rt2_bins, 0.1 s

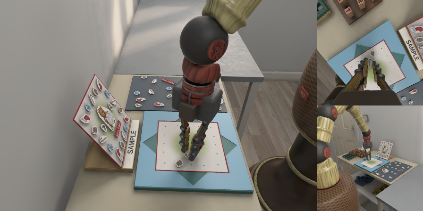R 607 316 51, 0 0 -100, 88 -47 0, 14. Camera 655 710 495, 6 -78 -63, -100 -8 0

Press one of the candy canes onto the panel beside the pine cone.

0 126 131 127 128 128 128 236
